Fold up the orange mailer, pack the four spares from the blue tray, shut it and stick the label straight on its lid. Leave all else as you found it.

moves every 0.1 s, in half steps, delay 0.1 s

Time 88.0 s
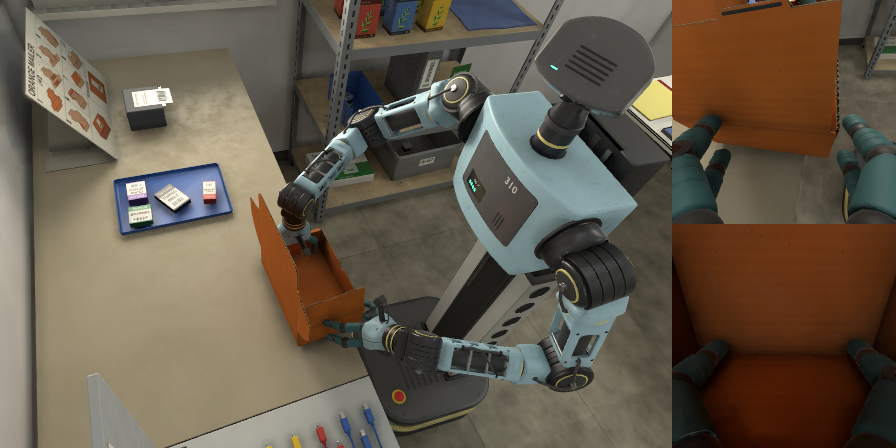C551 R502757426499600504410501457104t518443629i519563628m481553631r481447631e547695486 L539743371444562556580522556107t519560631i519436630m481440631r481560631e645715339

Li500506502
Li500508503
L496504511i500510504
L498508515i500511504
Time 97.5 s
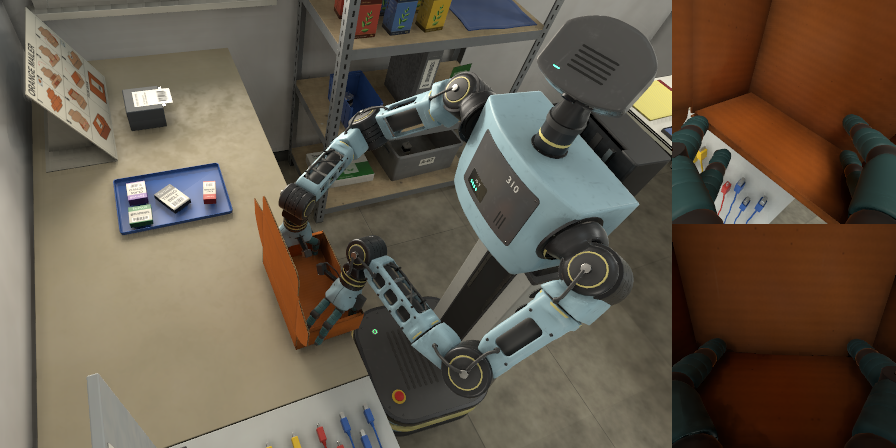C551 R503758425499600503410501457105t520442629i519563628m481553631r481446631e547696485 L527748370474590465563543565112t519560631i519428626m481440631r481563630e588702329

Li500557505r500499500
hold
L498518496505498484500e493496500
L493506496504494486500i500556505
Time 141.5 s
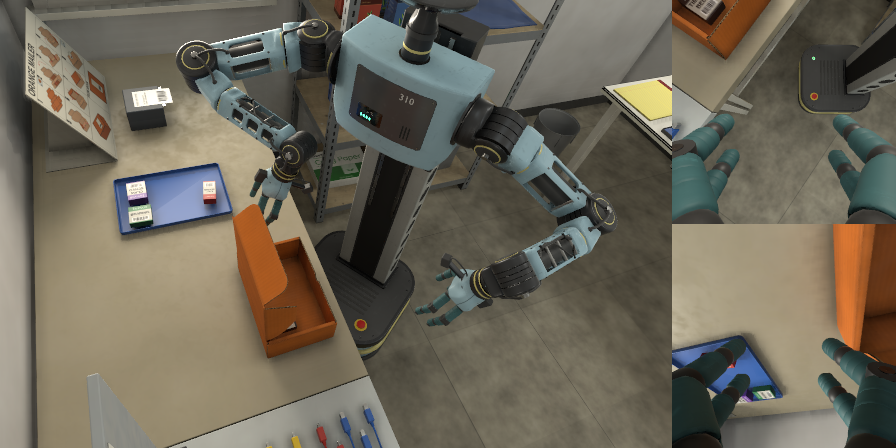C551 R478728440462592496509500400067t519459631i519542631m481541631r481459631e441662489 L584717373465591524556500583087t519551632i519448631m481448631r481552631e662678408

R370504540501508498500m500501500r500501500
R376504530500512500500m500501500r500501500
R392506518501522503500m500501500r500500501
R413506507502534504500m500499500r500499500
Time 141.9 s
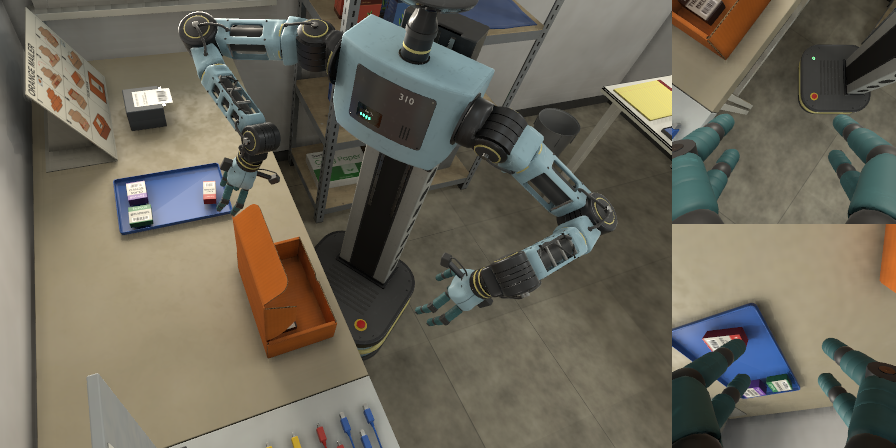C551 R457729446463593499504500400067t519459631i519542631m481541631r481459631e440658510 L583716373465591524556500583087t519551632i519448631m481448631r481552631e662678408

R425506498502544504500m500499500
R432506493502548504500
R435506488501550505500
R436506486501550505500
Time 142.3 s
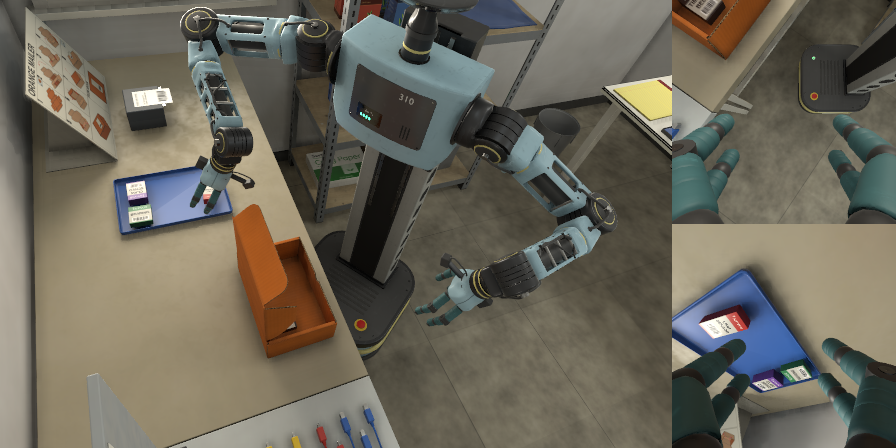C551 R443730447463592508482501402067t519459631i519542631m481541631r481458631e440657512 L583716373465591524556500583087t519551632i519448631m481448631r481552631e662678408

R436506483501550505500r500501500
R435508481502548504500
R435508481502548504500
R434508482501548505500
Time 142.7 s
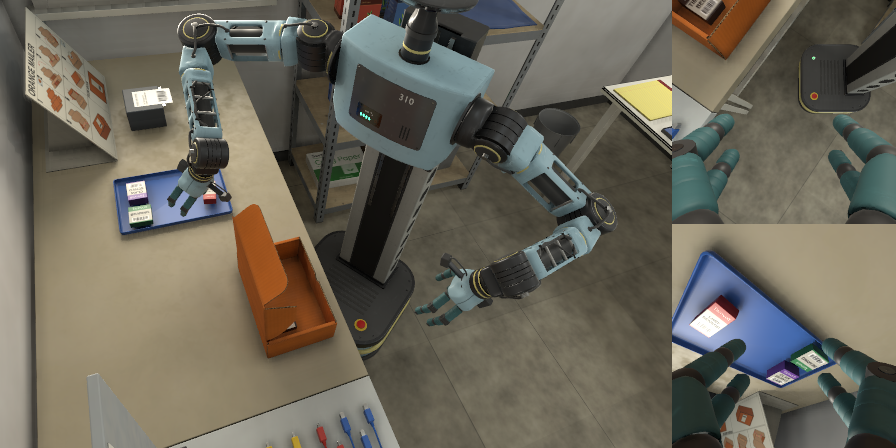C551 R433732444464591520455502411067t519459631i519542631m481541631r481459631e439659506 L583716373465591524556500583087t519551632i519448631m481448631r481552631e662678408

R434508482501548505500e501504450
R434506482501548505500
R435506481501548505500
R435506481501548505500
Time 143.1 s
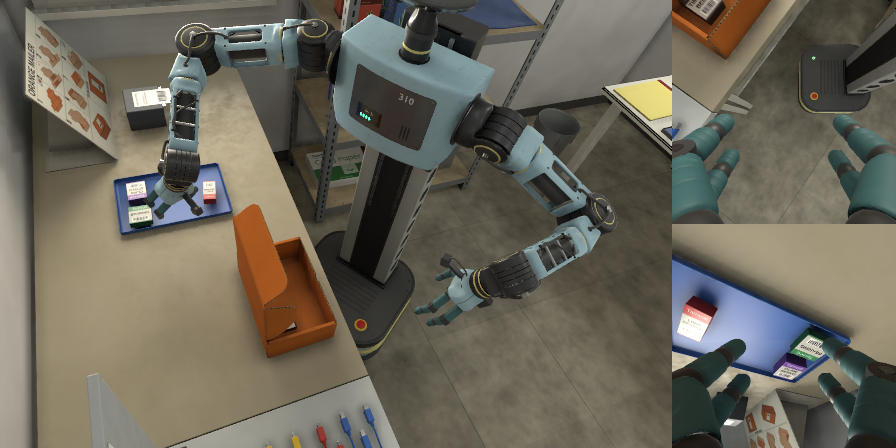C551 R422733441470590531432502426067t519459631i519542631m481541631r481459631e440660497 L583716373465591524556500583087t519551632i519448631m481448631r481552631e662678408

R434508482501548505500
R432508481501548505500
R432508481501548505500
R437506482501546505500
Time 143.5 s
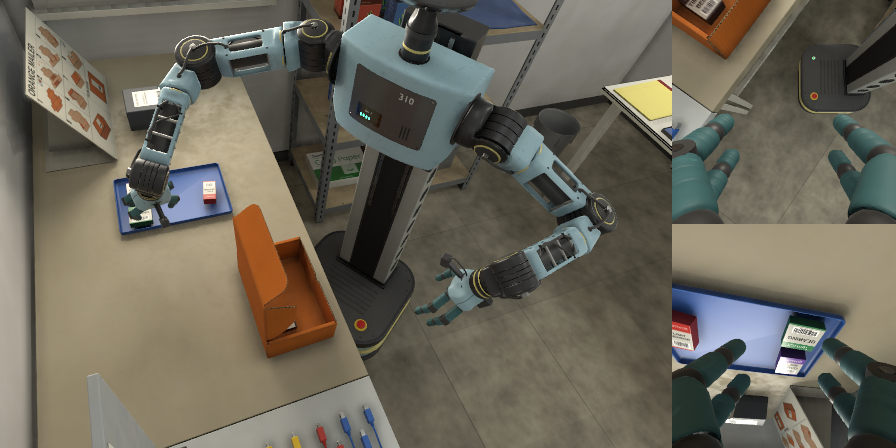C551 R411735438478589540415502448067t519459631i519542631m481541631r481459631e441662487 L583716373465591524556500583087t519551632i519448631m481448631r481552631e662678408

R456504488501532505500
hold
hold
hold
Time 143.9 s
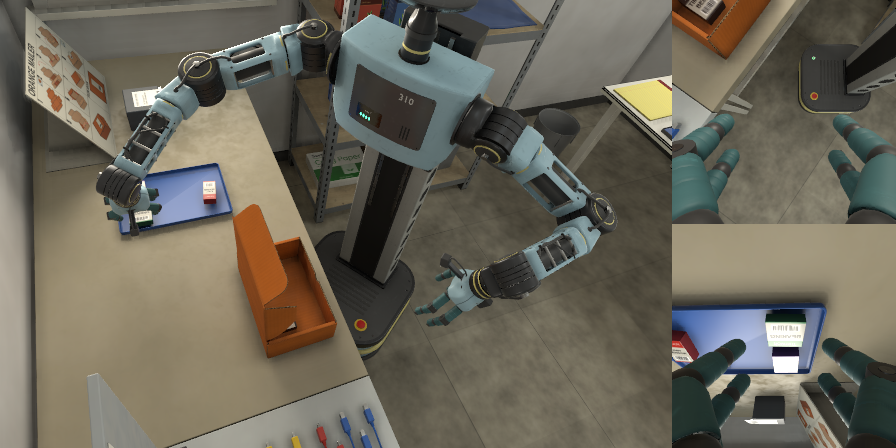C551 R403736436485588545406501467067t519459631i519542631m481541631r481459631e445664477 L583717373465591524556500583087t519551632i519448631m481448631r481552631e662678408

R501500503499500502500
hold
hold
R491514527t500499500m500501500r500499500
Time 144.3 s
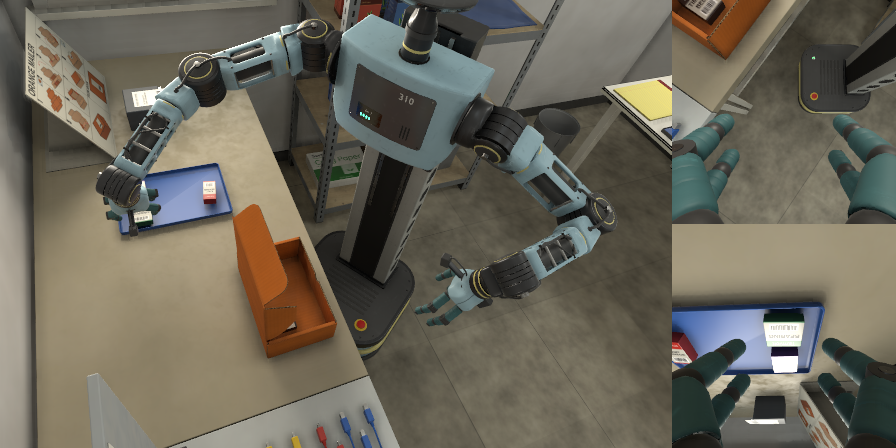C551 R403736436484588545405500467067t519459631i519542631m481541631r481459631e445665477 L583716373465591524556500583087t519551632i519448631m481448631r481552631e662678408

R481528552
R474540573500502500500
R476546574
R480552558
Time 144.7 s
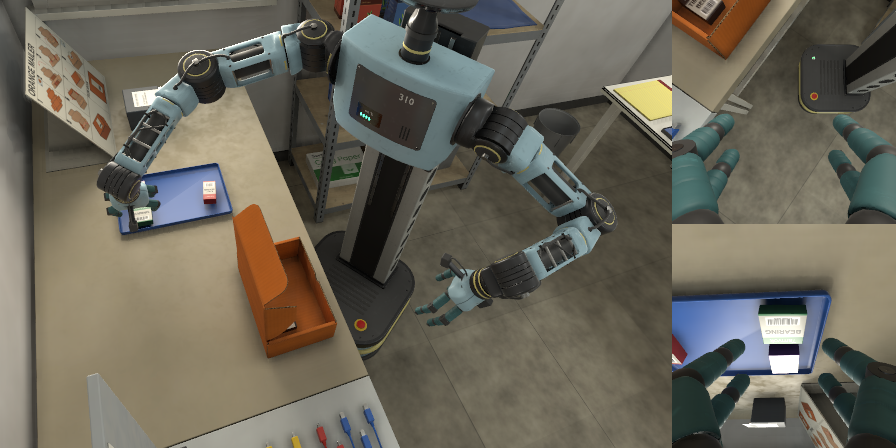C551 R400740444485588545405500468068t519458631i519542631m481541631r481459631e444666481 L583716373465591524556500583087t519551632i519448631m481448631r481552631e662678408

R489554535
R494558518
R499556509
R502540504
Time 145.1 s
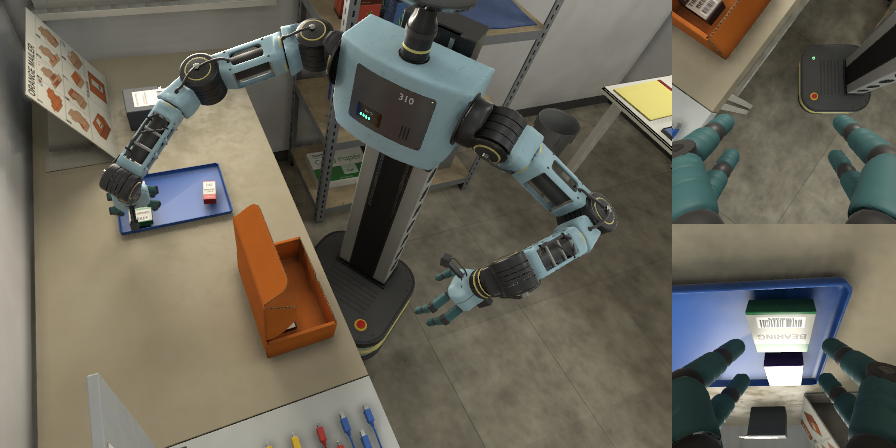C551 R397751449485588545405500468068t519458631i519542631m481541631r481458631e445671483 L583716373465591524556500583087t519551632i519448631m481448631r481552631e662678408

R501522503
hold
hold
hold
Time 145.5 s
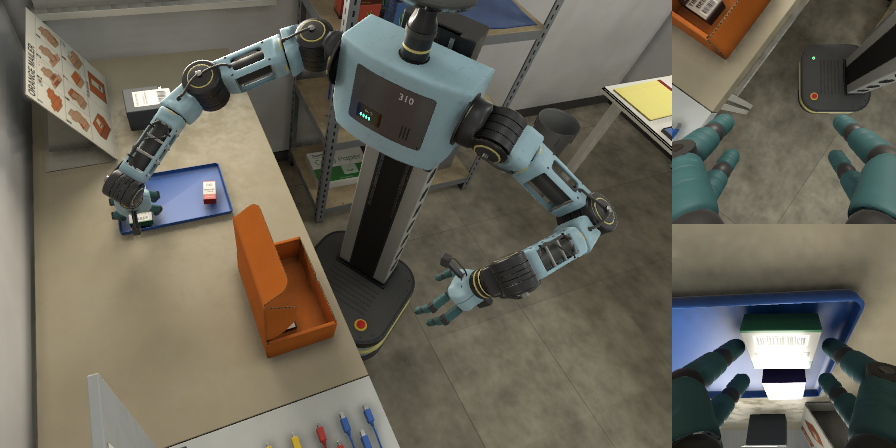C551 R397754450485588545405500468068t519458631i519542631m481541631r481458631e445672482 L583716373465591524556500583087t519551632i519448631m481448631r481552631e662678408

Rt500505500i500495500m500494500r500506500
Rt500512500i500489500m500488500r500512500
Ri500489500m500488500r500512500
Rt500504500i500489500m500489500r500511500
Rt500505499i500491499m500493499r500507499
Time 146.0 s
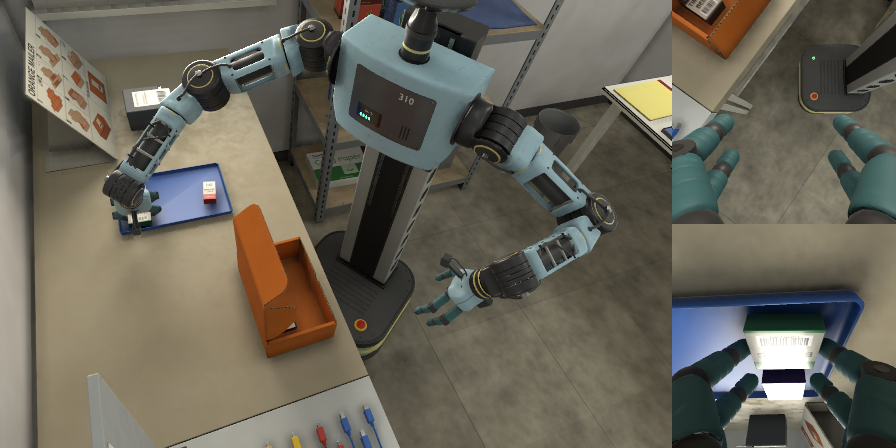C551 R397754450485588545405500468054t519465632i519536632m481532631r481468631e445672482 L583716373465591524556500583087t519551632i519448631m481448631r481552631e662678408

Rt500515496i500476494m500481494r500519494
Rt500525493i500464487m500470488r500530488
Rt500525493i500463486m500472488r500528488
Rt500529492i500458484m500479491r500521491
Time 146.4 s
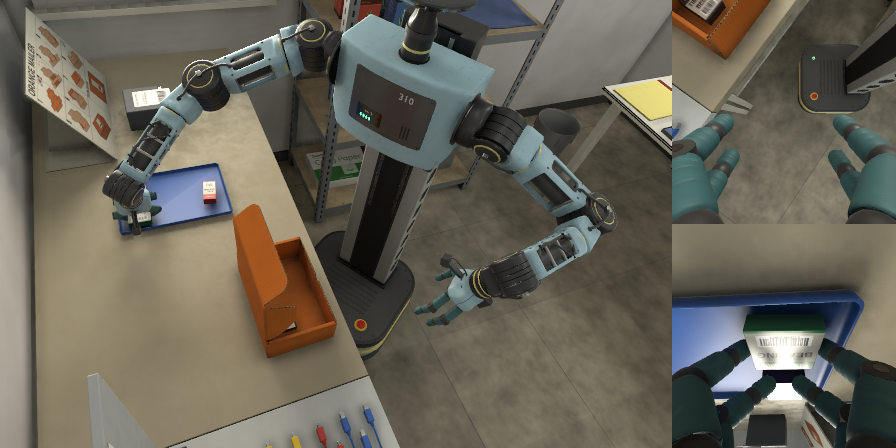C551 R397754450485588545405500468051t519467631i519534631m481510625r481490625e445672482 L583716373465591524556500583087t519551632i519448631m481448631r481552631e662678408

Rt500526493i500462486m500493498r500507498
Rt500524495i500465489m500497500r500503500
Rt500521495i500468490m500499500r500501500
Rt500520496i500471492m500501501r500499501
Rt500518496i500473493m500503501r500497501
Rt500517497i500475494m500504502r500496502
Rt500516497i500476494m500504501
Rm500503501r500497501
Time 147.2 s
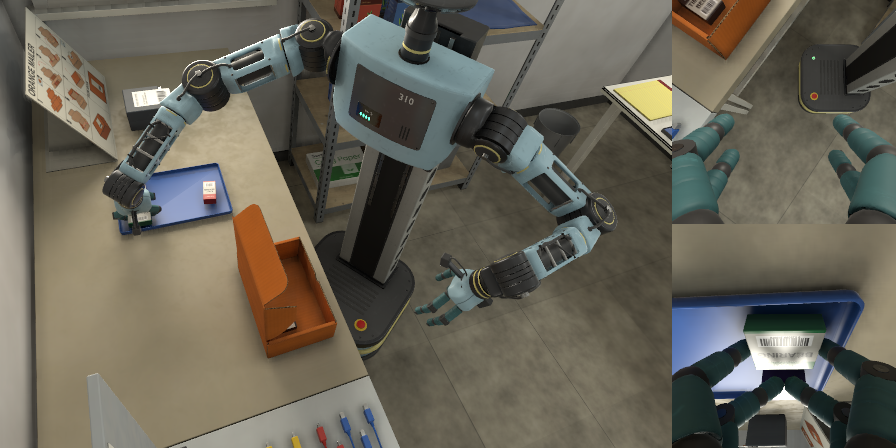C551 R397754450485588545405500468052t519467631i519535631m481508626r481491626e445672482 L583716373465591524556500583087t519551632i519448631m481448631r481552631e662678408

R504498500
Rt500517497i500474494m500499500r500500499
Ri500473493m500498499r500502499
hold
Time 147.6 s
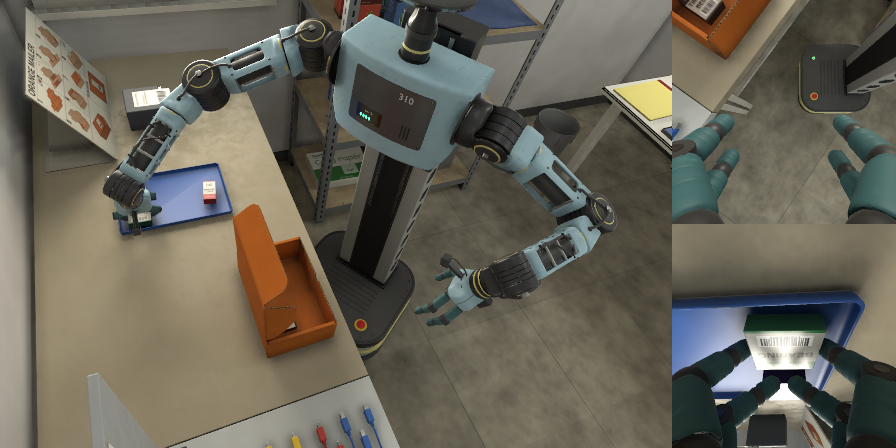C551 R398754449485588545405500468052t519467631i519535631m481511627r481489627e445672482 L583716373465591524556500583087t519551632i519448631m481448631r481552631e662678408

hold
R502462501e489474515
R506428501e478456529
R520416502498490499500
R535428504499478497500
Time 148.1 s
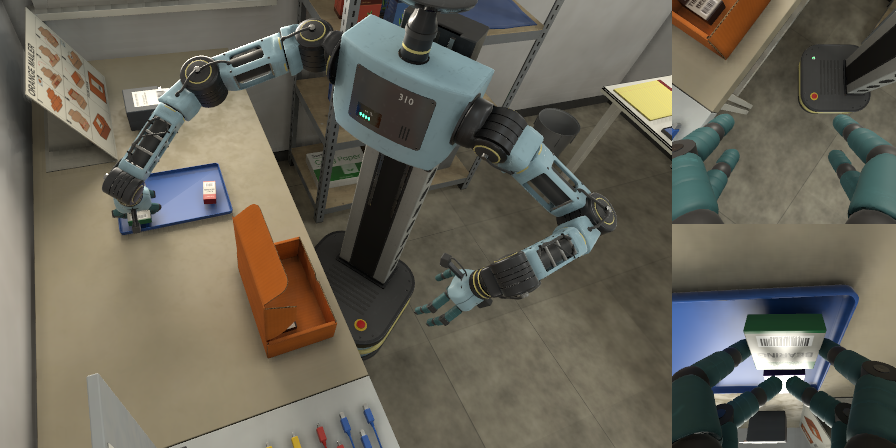C551 R398747449484588544405499468052t519467631i519535631m481509626r481491626e442667486 L583717373465591524556500583087t519551632i519448631m481448631r481552631e662678408

R551450504498466496500
R562466504499458495500
R571476505499454495500
R573480506499454495500
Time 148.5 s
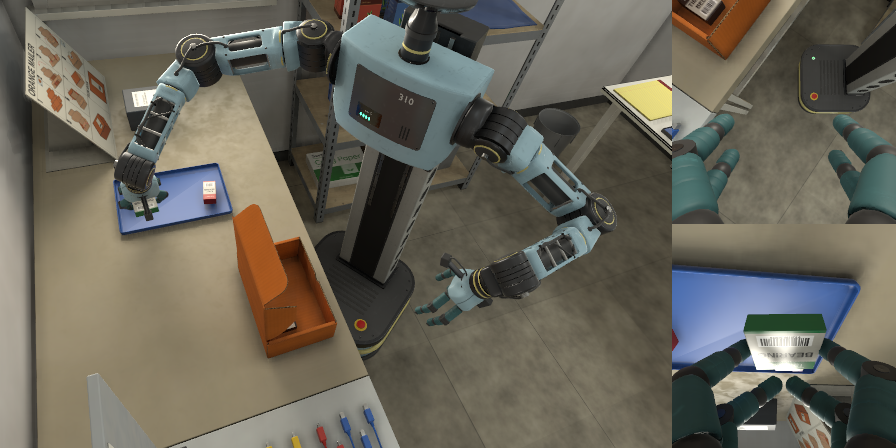C551 R404740449479589540412500453052t519467631i519535631m481509626r481491626e440663494 L583716373465591524556500583087t519551632i519448631m481448631r481552631e662678408

R576482505498452496500
R576482505498452496500
R576482505499452495500
R574482504499452495500
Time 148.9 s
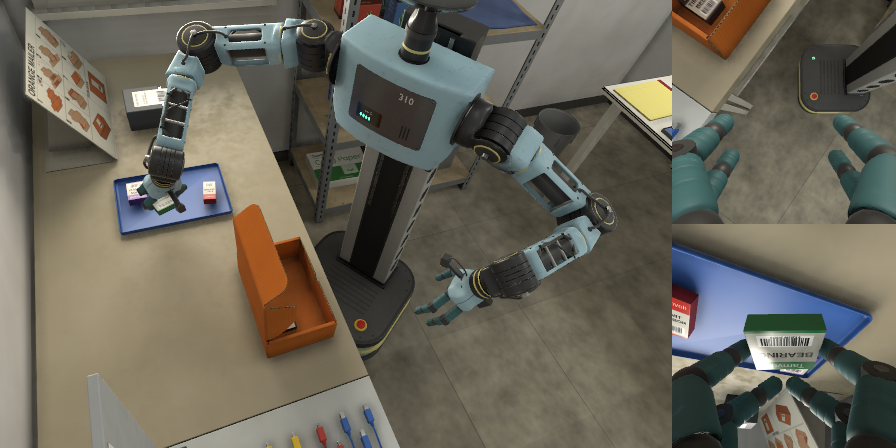C551 R416737450470590532427501431052t519467631i519535631m481509626r481491626e440660503 L583716373465591524556500583087t519551632i519448631m481448631r481552631e662678408

R574484504499452495500
R574484504499452495500
R574484504499452495500
R574482504498452496500
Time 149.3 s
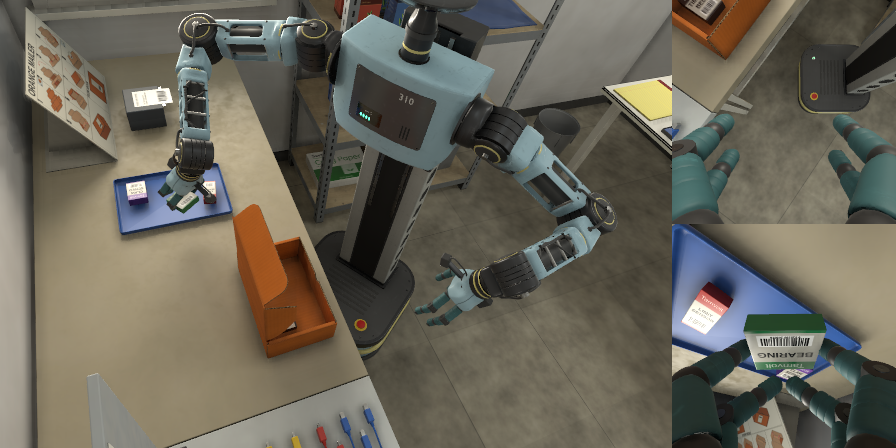C551 R428734450465591522449501414052t519467631i519535631m481509626r481491626e440659509 L583716373465591524556500583087t519551632i519448631m481448631r481552631e662678408

R572484503498452496500
R572484503498452496500
R571486502499452495500
R573486498499452495500e500490512
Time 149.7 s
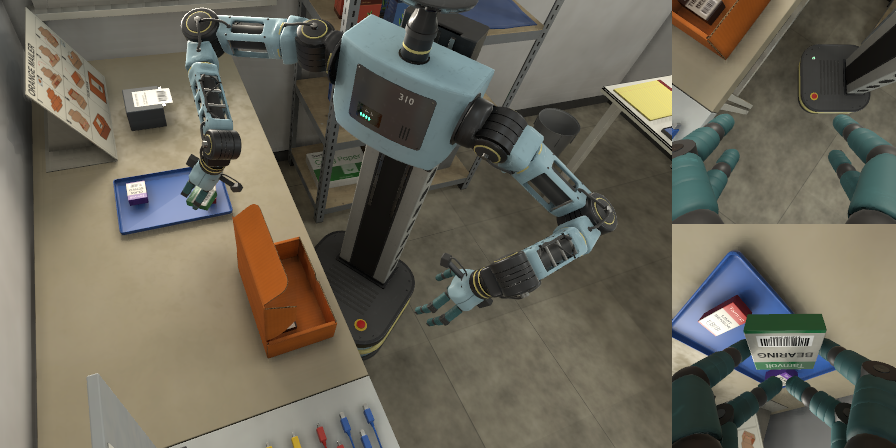C551 R441731450461592509477501403052t519467631i519535631m481509626r481491626e440658515 L583716373465591524556500583087t519551632i519448631m481448631r481552631e662678408

R580486494499456497500
R589486490499464497500
R604488480498474499500
R617490471500484500500
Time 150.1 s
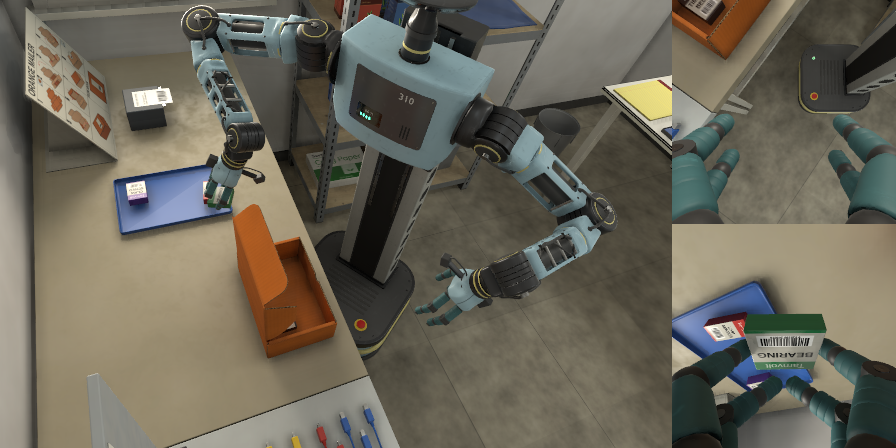C551 R454729448462592500501500400052t519467631i519535631m481509626r481491626e440658512 L583716373465591524556500583087t519551632i519448631m481448631r481552631e662678408

R625492464500490500500
R630494460499492502500e511534363
R631496458499492502500e524536356
R624496461e535534361
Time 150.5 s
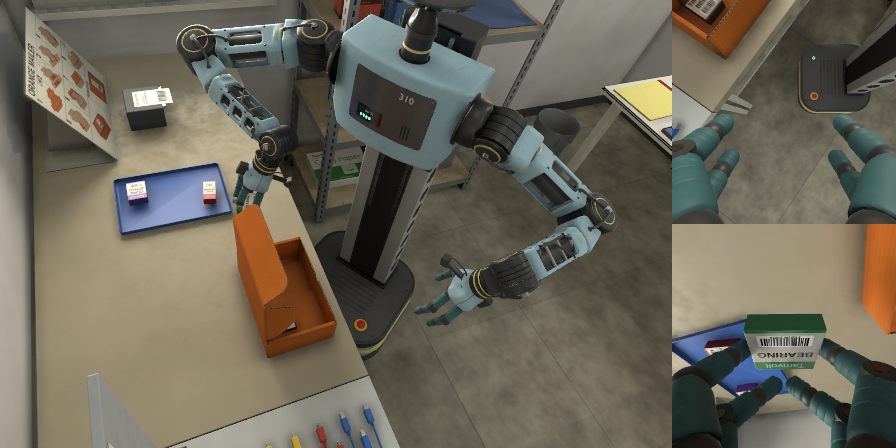C551 R474728442461592497508500400052t519467631i519535631m481509626r481491626e441664491 L583717373465591524556500583087t519551632i519448631m481448631r481552631e662678408

R590496474500496500500
R549496487
hold
hold
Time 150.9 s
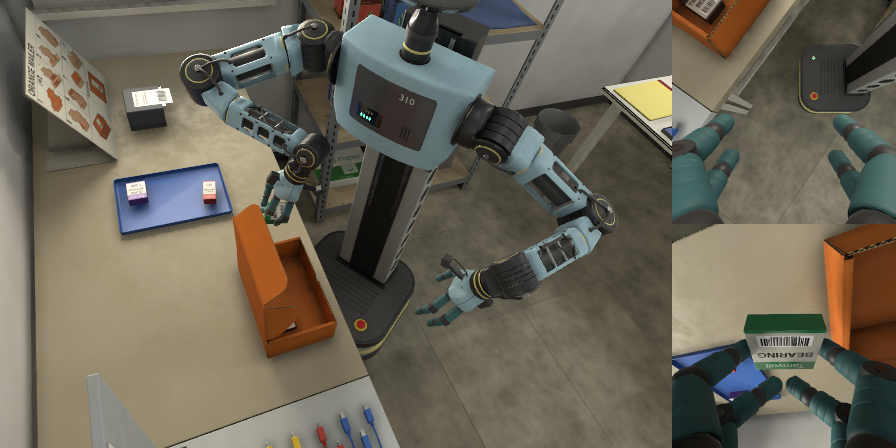C551 R488728437460592496510500400052t519467631i519535631m481509626r481491626e445667479 L584717373465591524556500583087t519551632i519448631m481448631r481552631e662678408

hold
hold
hold
hold
R499500502
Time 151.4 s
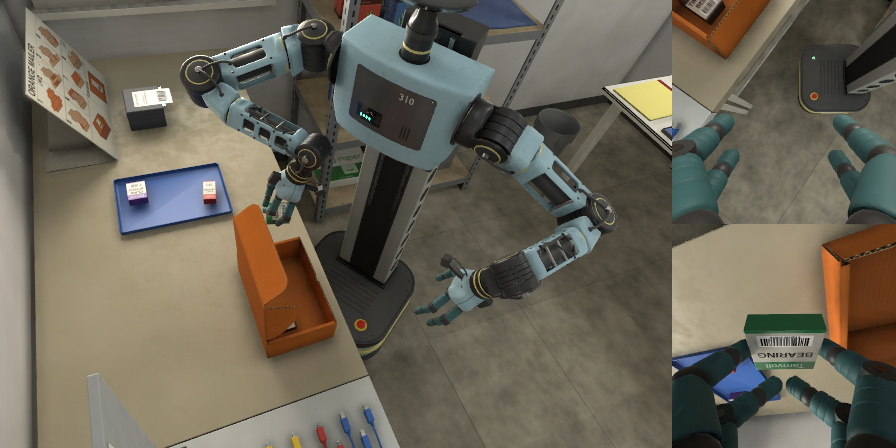C551 R488728437461592496510500400052t519467631i519535631m481509626r481491626e445667478 L584717373465591524556500583087t519551632i519448631m481448631r481552631e662678408

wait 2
R515502462498490503500
R532502421499480506500
R547502391498472508500
R552502380498468508500
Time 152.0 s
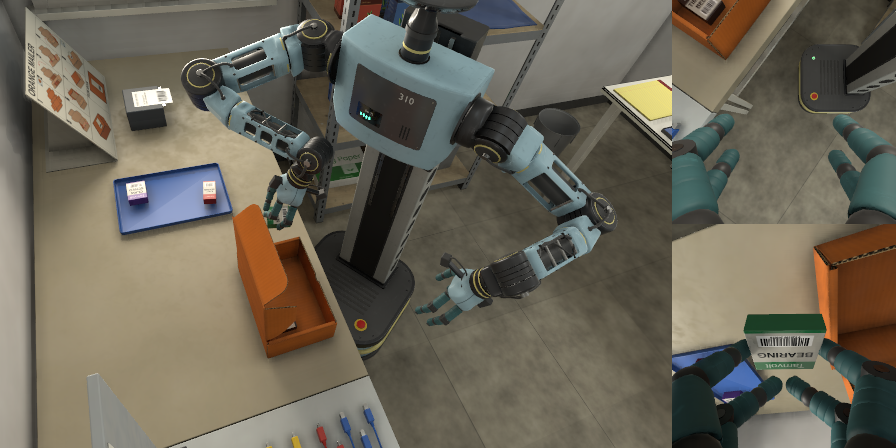C551 R490728432460591494514500401052t519467631i519535631m481509626r481491626e447667474 L583716373465591524556500583087t519551632i519448631m481448631r481552631e662678408

R549504380496468507500
R537508385496470507500
R507522400494476506500
R476538419495484504500e520498477
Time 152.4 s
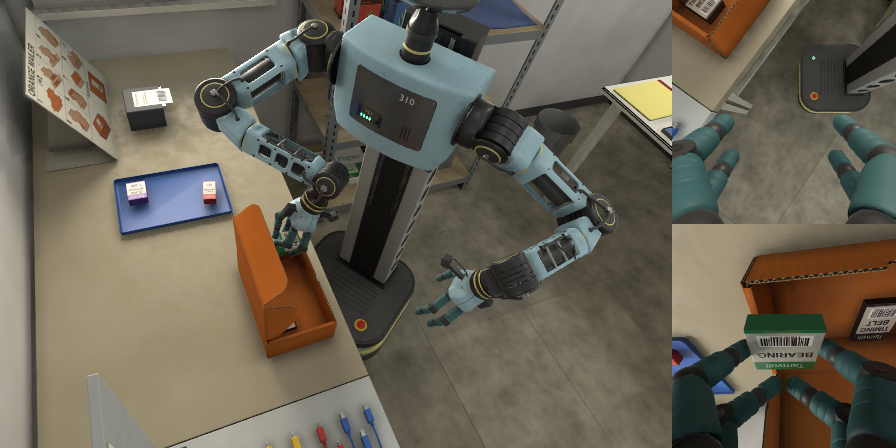C551 R497729412457589487530501405052t519467631i519535631m481509626r481491626e456668459 L584717373465591524556500583087t519551632i519448631m481448631r481552631e662678408

R442556436e499502502
R423570453
R429584468
R447594483498498499500
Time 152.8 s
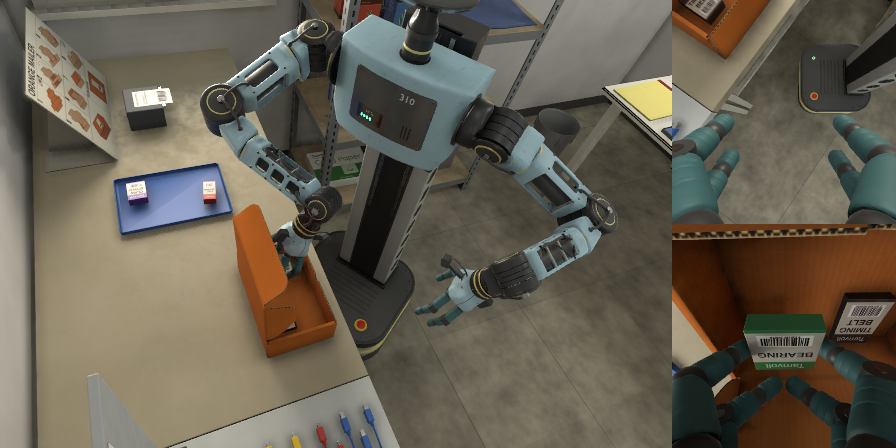C551 R491738400456588483536501407052t519467631i519535631m481509626r481491626e459669457 L584717373465591524556500583087t519551632i519448631m481448631r481552631e662678408

R472584493
R487566499
R496540502
Rt500513498i500480496m500501500r500499500
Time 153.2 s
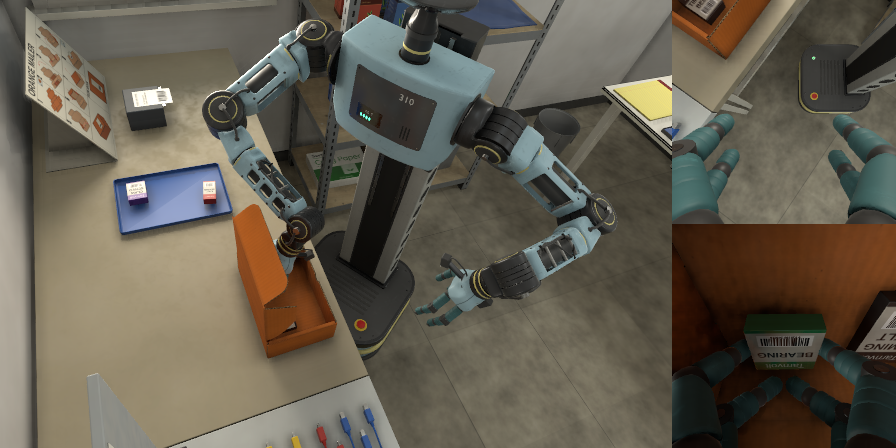C551 R484752397456588483537500407052t519467631i519535631m481509626r481491626e460675458 L584717373465591524556500583087t519551632i519448631m481448631r481552631e662678408

Rt500504499i500493499m500501500r500499500
R499500502t500499500i500501500
Rt500497500i500503500m500503500r500497500
Rt500495500i500505500m500505501r500495501
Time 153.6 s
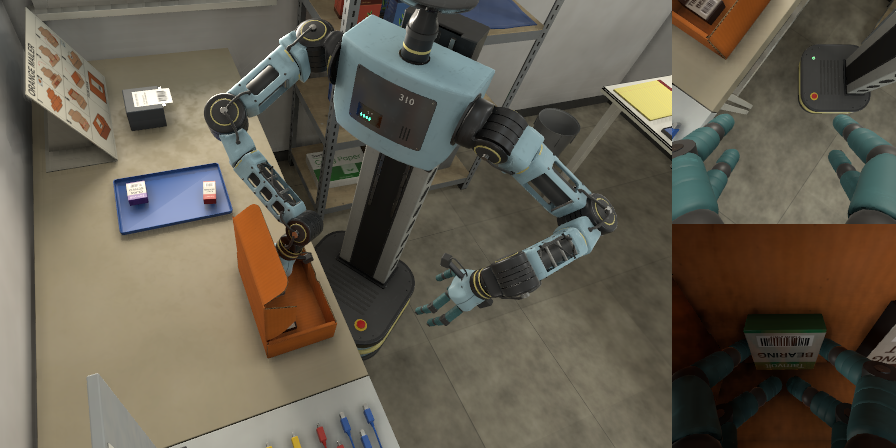C551 R484754398456588483537500407055t519465631i519537631m481510626r481490626e460675458 L584717373465591524556500583087t519551632i519448631m481448631r481552631e662678408

Rt500487500i500513499m500525504r500475504
Rt500489500i500510500m500527505r500473505
Rt500497500i500503500m500524504r500476504
Rt500503500i500497500m500514502r500486502
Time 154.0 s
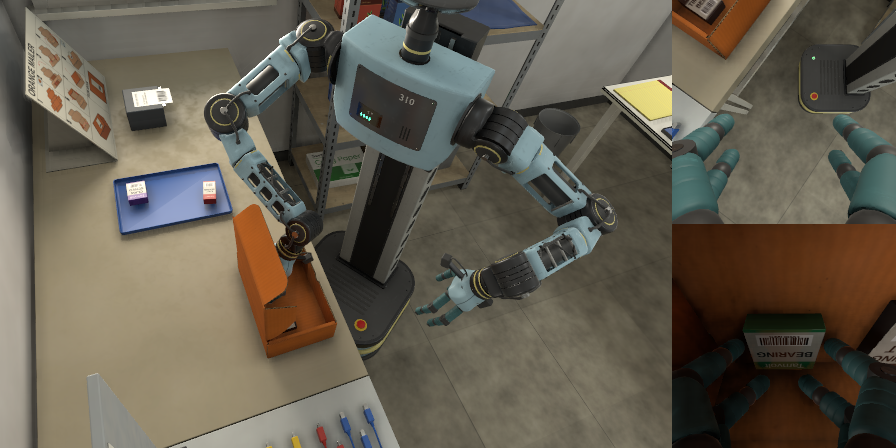C551 R484754397457588483537500407074t519455631i519546631m481527629r481473629e460675458 L584717373465591524556500583087t519551632i519448631m481448631r481552631e662678408

Rr500493500
Ri500497500m500504500r500496500
hold
hold
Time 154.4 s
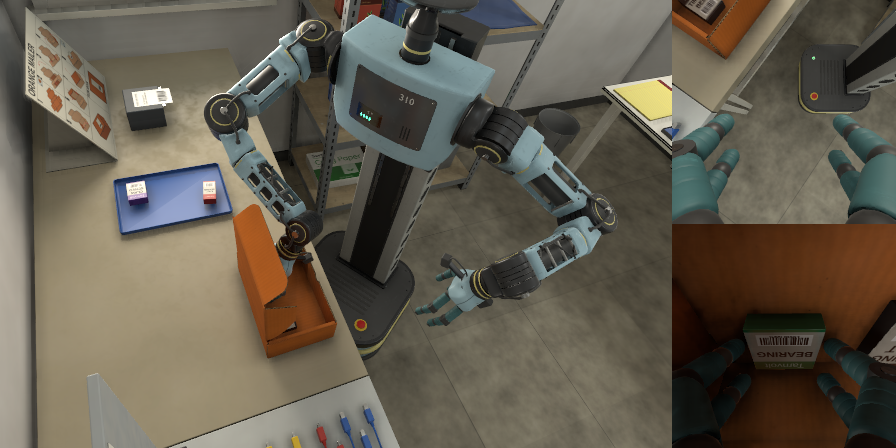C551 R484754397457588483537500407069t519458631i519543631m481541631r481459631e460675459 L584717373465591524556500583087t519551632i519448631m481448631r481552631e662678408

R501466503
R506432506e485466498
R525406512e485456494
R547402523
R569408533
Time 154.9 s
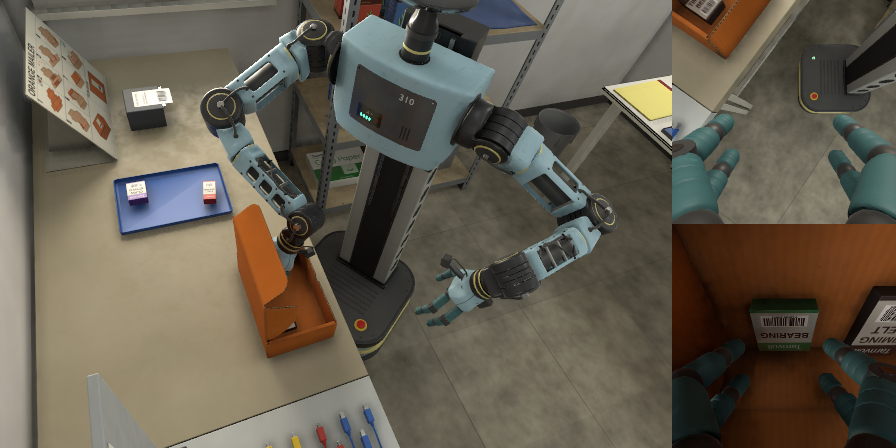C551 R486746398457588482537500407068t519458631i519543631m481542631r481459631e458671458 L584717373465591524556500583087t519551632i519448631m481448631r481552631e662678408

R576418544
R560436563501508498500
R533454582502514497500
R497472600503522495500
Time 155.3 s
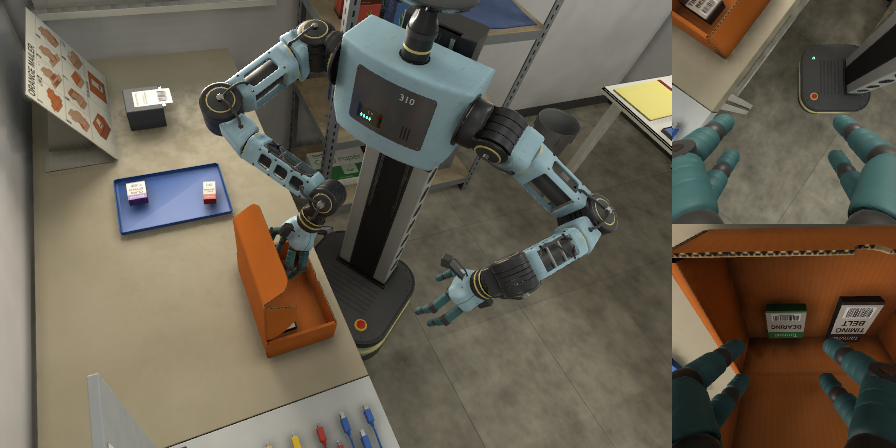C551 R497732404457588482537499407068t519458631i519543631m481542631r481458631e458668456 L584717373465591524556500583087t519551632i519448631m481448631r481552631e662678408

R472486616504528493500
R453492623504530493500e444498581
R446496624505532491500e440492595
R435498615504528493500
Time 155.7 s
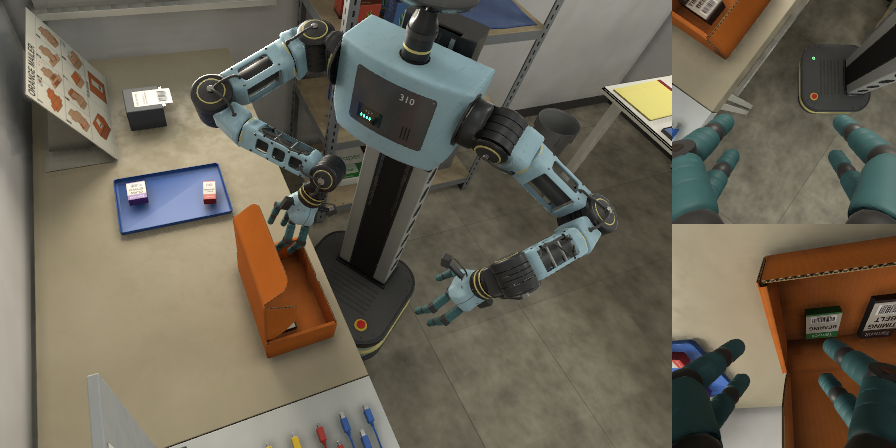C551 R494728421458590488524499403068t519458631i519543631m481542631r481458631e452668465 L584717373465591524556500583087t519551632i519448631m481448631r481552631e662678408

R422500602504524493500
R404502585503518495500
R390502570502514497500
R378502558501510498500
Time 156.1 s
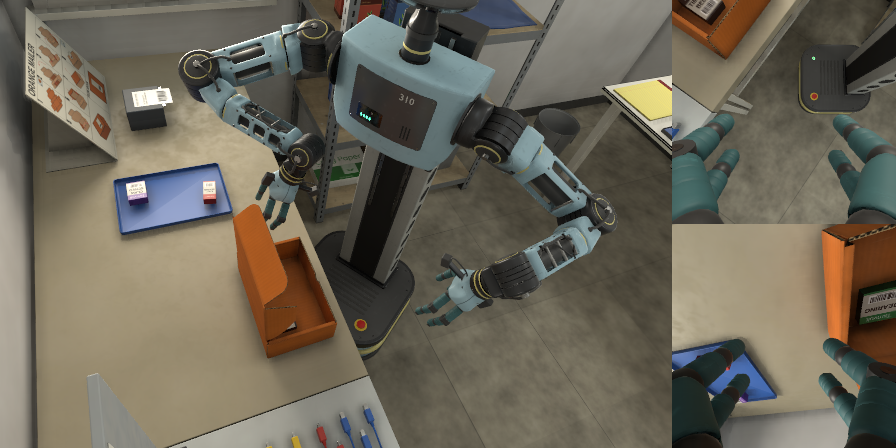C551 R483728438461592495511499401068t519458631i519543631m481542631r481458631e443665485 L584717373465591524556500583087t519551632i519448631m481448631r481552631e662678408

R373504551501510498500t500494500i500505500m500506500r500494500
R372504548501508498500i500506500m500507500r500493500
R371504547
R371506547500498500500
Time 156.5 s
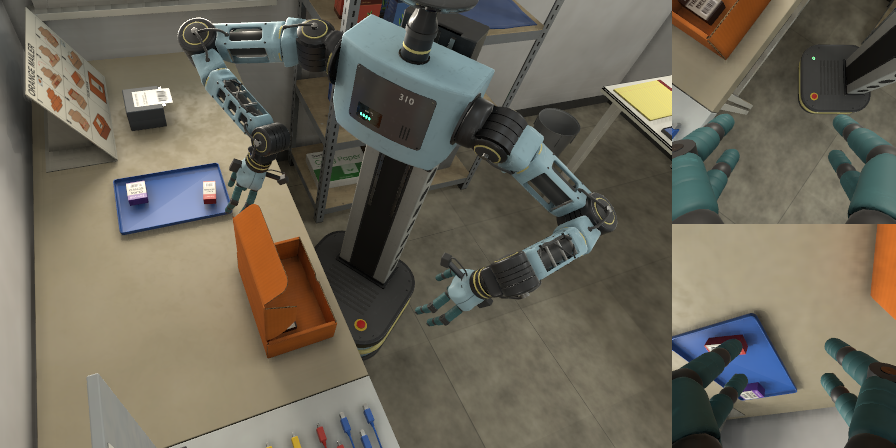C551 R462729447463593498505500400075t519454631i519545631m481545631r481455631e440660508 L583716373465591524556500583087t519551632i519448631m481448631r481552631e662678408

R371508547500488500500t500499500
R372510545501482498500
R372512545501480498500
R372512545500478500500
